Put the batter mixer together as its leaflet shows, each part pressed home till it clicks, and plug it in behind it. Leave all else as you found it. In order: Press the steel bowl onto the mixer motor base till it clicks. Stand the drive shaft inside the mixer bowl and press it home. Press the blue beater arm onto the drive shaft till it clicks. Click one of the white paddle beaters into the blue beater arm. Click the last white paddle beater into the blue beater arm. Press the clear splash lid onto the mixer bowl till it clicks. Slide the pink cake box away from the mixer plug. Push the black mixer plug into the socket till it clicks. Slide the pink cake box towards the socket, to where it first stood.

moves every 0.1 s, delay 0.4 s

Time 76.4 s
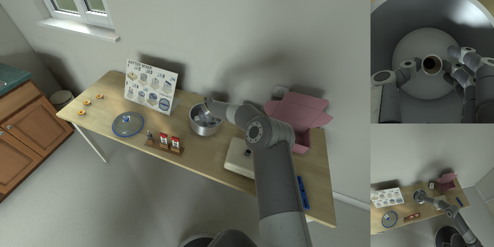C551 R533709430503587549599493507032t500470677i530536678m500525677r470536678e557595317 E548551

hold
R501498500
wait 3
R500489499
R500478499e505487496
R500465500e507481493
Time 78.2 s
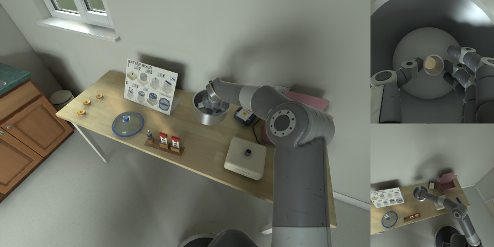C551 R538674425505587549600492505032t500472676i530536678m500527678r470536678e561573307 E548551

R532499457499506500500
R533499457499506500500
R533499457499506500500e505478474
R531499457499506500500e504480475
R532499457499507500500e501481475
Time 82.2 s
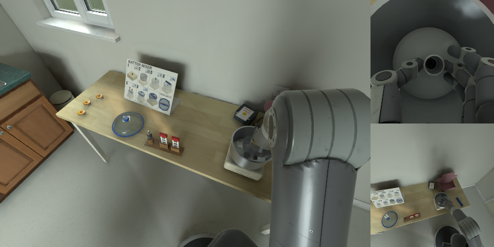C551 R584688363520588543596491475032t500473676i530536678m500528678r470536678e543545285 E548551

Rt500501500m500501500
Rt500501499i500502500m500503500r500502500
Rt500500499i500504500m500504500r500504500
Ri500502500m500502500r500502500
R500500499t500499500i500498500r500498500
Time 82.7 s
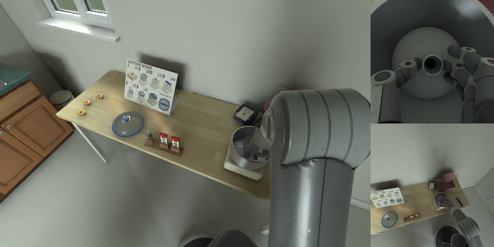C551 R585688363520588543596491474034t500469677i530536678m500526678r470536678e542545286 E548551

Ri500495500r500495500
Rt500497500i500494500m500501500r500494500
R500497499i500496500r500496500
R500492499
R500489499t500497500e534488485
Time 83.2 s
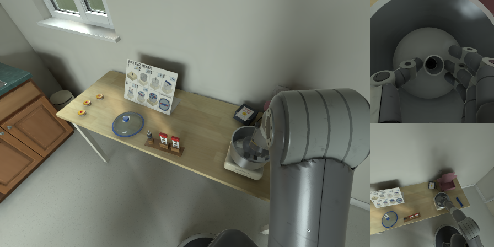C551 R584688363520588543596491475038t500469676i530536678m500531678r470536678e542545286 E548551

R501488500e543488483
R502491501499501501500e542493486
R499494501e539497489
R497492501497500502500e538499487
R499489502e532499487
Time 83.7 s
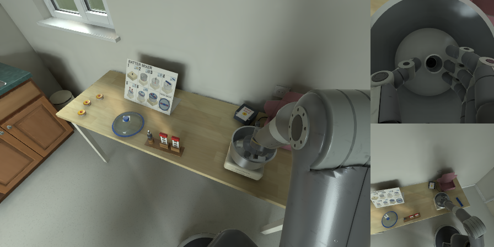C551 R584684363520588543596490475043t500466676i530533678m500532678r470533678e549542283 E548551

R499490501498499502500e522500490
R499492502497499502500
R497493502496500502500
R497496504493500503500
R495499507488499506500
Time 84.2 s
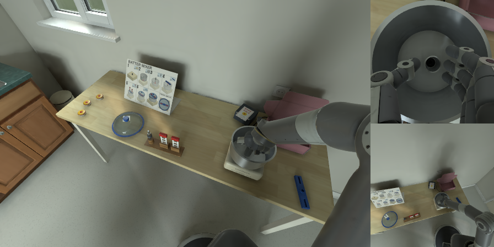C551 R584679364519590540596491474044t500465676i530533678m500532678r470533678e569540275 E548551

R493500510485499508500
R492500511483498508500
R492501509484498508500
R493503507487499507500
R495507505492499504500
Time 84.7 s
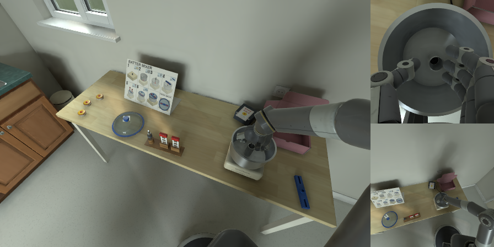C551 R582677366512596526597494476044t500465676i530533678m500532678r470533678e580543274 E548551

R497511502
R499512500499500500500
R499511500
R498515500
R497519500m500501501
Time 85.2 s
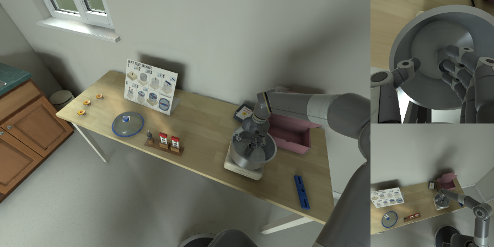C551 R578679369501600504598500479044t500465676i530533678m500532678r470533678e588555284 E548551

R497519500m500501501r500501502
R497519500r500501503
Rm500501502
Rr500501504
R498518500
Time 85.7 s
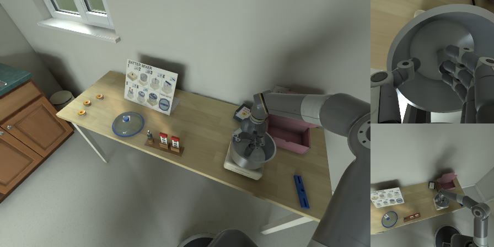C551 R578681370503600502598497479044t500465676i530533678m500532677r470532676e587558288 E548551

R498512500m500501503
R498503500r500501505e512500492
R499490499
R500474499r500499502
R500461500m500499499r500498499
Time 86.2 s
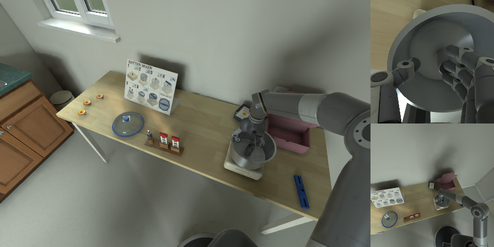C551 R578681370504600501598496479044t500465676i530533678m500533677r470533677e586558289 E548551

R497458500502499501500r500498498
R487465502502495501500r500499498
R472474504503490502500m500500499r500500498
R459485506505486502500e495493496
R453495507506483502500
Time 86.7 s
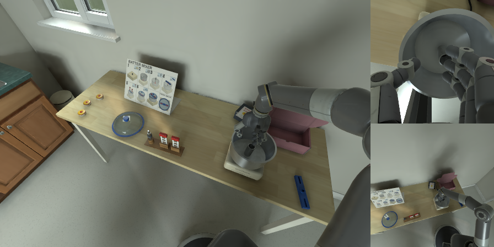C551 R577668370501600503598500479045t500465676i530533678m500533679r470533680e586553282 E548551

R452500507506482502500
R451501507505482503500
R450501507506482503500
R451502507506482503500
R452502507506483502500
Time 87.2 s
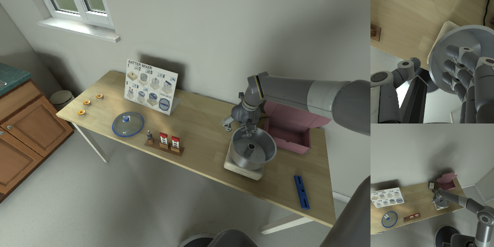C551 R558659372496599511600503503044t500465676i530533678m500533678r470532678e582547278 E548551

R451501507506483502500e496508511
R451501507506482503500
R452501507506482503500
R452501508506482503500
R451501508506482503500
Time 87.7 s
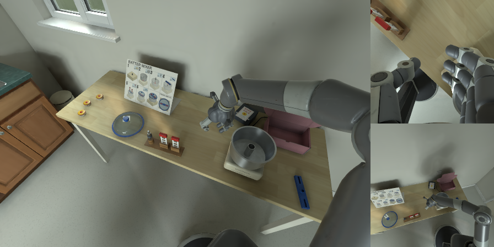C551 R530660377487597519593505537044t500465676i530533678m500533678r470532678e578549283 E548551

R452501508507483503500
R452501507507483503500
R452501507506482502500e490518519
R452501508506482502500e489521520
R452504509506483503500
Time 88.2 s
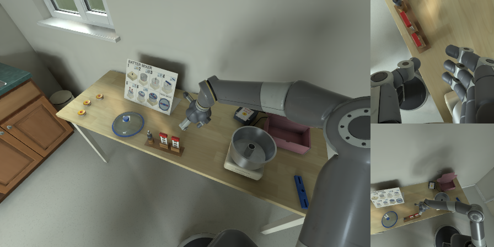C551 R503660381475594523574503567044t500465676i530533678m500533678r470532678e574555291 E548551

R452507508506484503500
R455514508505486502500
R460522509504488502500
R468528509503492502500
R476532508503496501500
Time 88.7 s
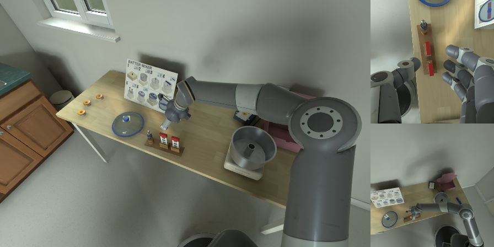C551 R476661385464590523548497588044t500465676i530533678m500533678r470532678e567565301 E548551

R483530507502498501500
R489524505e492520509
R496514503e497512505
R500505501
hold
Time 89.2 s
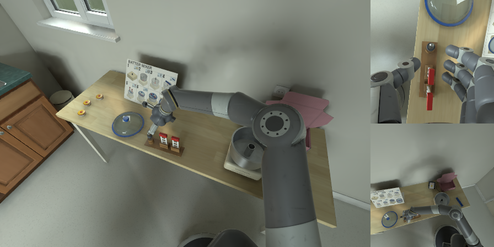C551 R457675390458588521532492594044t500465676i530533678m500533678r470532678e555579311 E548551

hold
hold
hold
hold
R501499499
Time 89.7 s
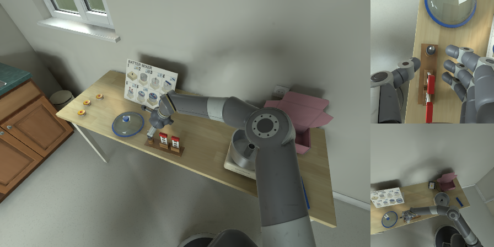C551 R455680391457588522532492594044t500465676i530533678m500533678r470532678e553585314 E548551

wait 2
R499501500
R496508501
R493516503
R489524505
R487528506
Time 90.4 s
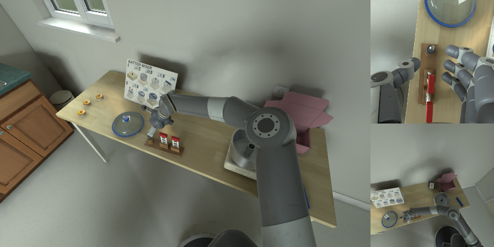C551 R455680391457588522532492594044t500465676i530533678m500533678r470532678e553585314 E548551

R487528506
R489526506
R491521504
R492515503
R496507503
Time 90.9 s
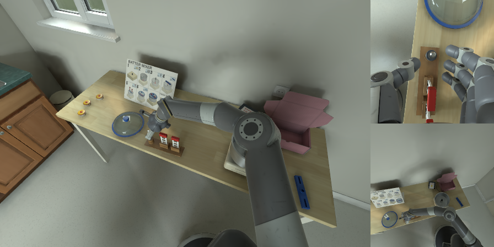C551 R449693394457588521532493594044t500465676i530533678m500533678r470532678e546594317 E548551

hold
R501499500
hold
Rt500511500m500490500
Rt500516500m500480495
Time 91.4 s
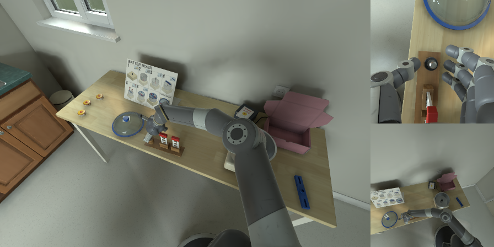C551 R446700395457588521532493594044t500465676i530533678m500533678r470532678e542601318 E548551

Rm500480495
Rm500481494
Rm500484495
Rt500507499m500483494
Rt500511497
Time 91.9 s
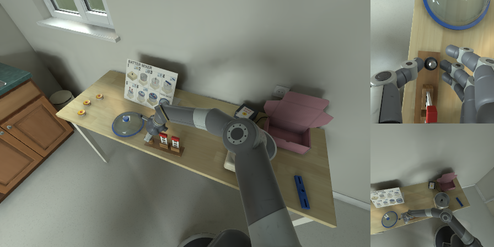C551 R446700395457588522532492594023t500475676i530533678m500520676r470532678e542600318 E548551

Rt500516495
Rt500519493
Rt500522491m500485493
Rt500524489
hold
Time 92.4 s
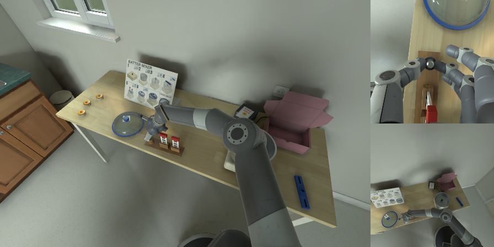C551 R446700395457588522532492594012t500477677i530533678m500513675r470532678e542600318 E548551

hold
R500491499
R500480499e503489498
R500467500e504484497
R500460499e504479495
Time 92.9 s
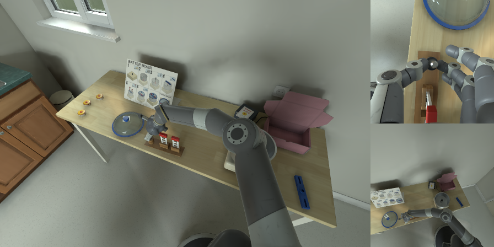C551 R446700396457588522532492594012t500482676i530533678m500517676r470532678e542600318 E548551

R500456500e503477494
R501456500e503479494
R502456500e503479493
R504456499500501500500e504477492
R508455497500502500500e507474490
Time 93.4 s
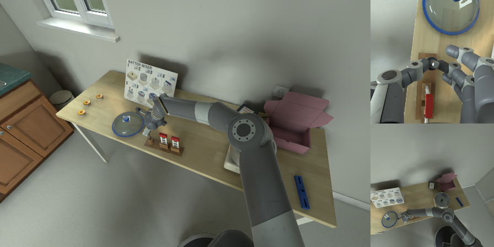C551 R446685395457588522532492594012t500483675i530533678m500518676r470532678e543593317 E548551

R514456496500503500500e511474489
R523461494499505500500e517472486
R530466492499507500500e522470483
R538473490500509500500e527469480
R544481489500510500500e530470478
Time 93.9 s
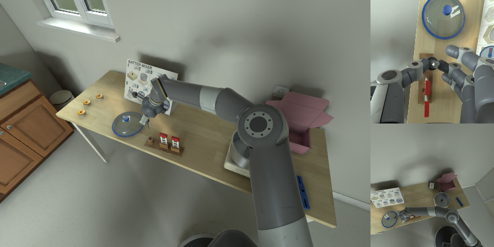C551 R449661395458588523534492594012t500483675i530533678m500518676r470532678e546580312 E548551

R548489488499511500500e529473477
R549495488499512500500e527475475
R549498488500512499500e525477474
R550499487500512499500e522478473
R551500487499512500500e519479472
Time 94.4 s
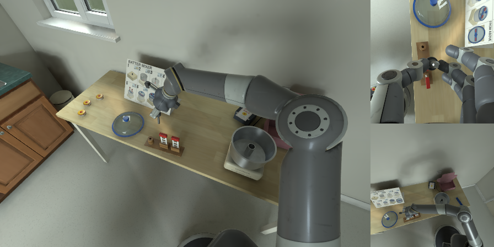C551 R468646390462588530549492587012t500483675i530533678m500518676r470532678e559563302 E548551

R551500487499512500500e517480472
R550500488500511499500
R550500488500511499500
R550500488499512500500
R550499487499512500500
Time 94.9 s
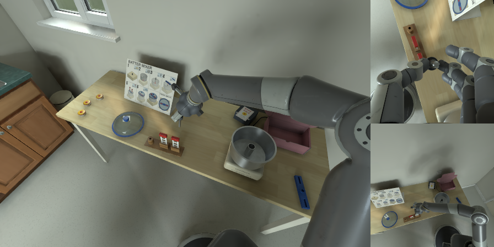C551 R496646383470588538568492573012t500483675i530533678m500518676r470532678e573550286 E548551

R550499487500512500500
R550500488500512500500e507490474
R550500488499512499500e507492477
R551500488499512499500
R550499488500512500500
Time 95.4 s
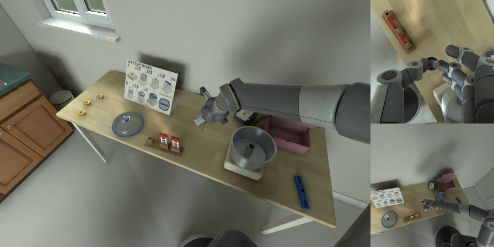C551 R524646377479588543583492556012t500483675i530533678m500518676r470532678e579541270 E548551

R550499487500512500500
R550500488500512499500
R550500488499512499500
R550500489499512500500
R548503488500512500500e505498488
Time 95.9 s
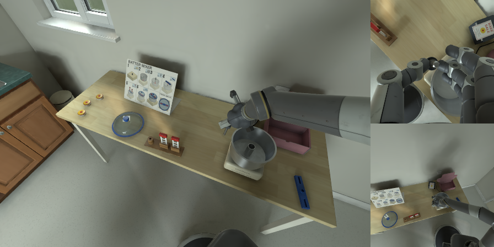C551 R552645370490588547593492535012t500483675i530533678m500518676r470532678e583535257 E548551

R540511490500510499500
R529519493500507499500
R515522497500504500500
R505519499
R501510499
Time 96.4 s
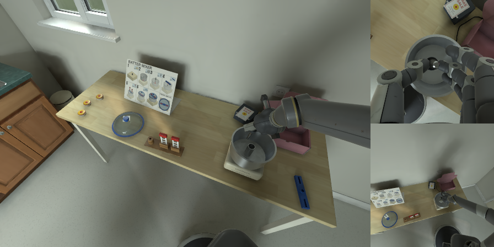C551 R580647364501588548599492513012t500483675i530533678m500518676r470532678e584533248 E548551

R499502499
hold
hold
R499506501500500497500
R498512501501500494500
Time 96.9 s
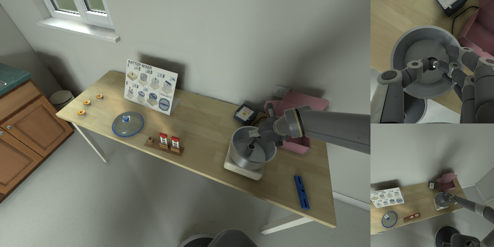C551 R586656362503588547599492509012t500483675i530533678m500519676r470532678e586534251 E548551

R497515501501500494500e481498515
R497518500501500495500e483500516
R499521499501500496500
R499523499
R499525499
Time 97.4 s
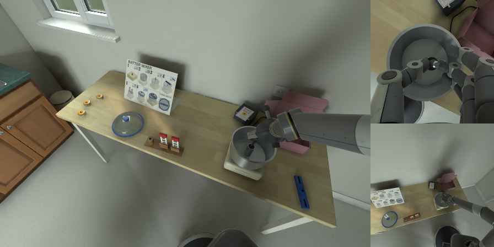C551 R585659363508587548599487509012t500483675i530533678m500519676r470532678e581534254 E548551

R500522499
R500516500
R500513500
R500513499
R500512499e465506519
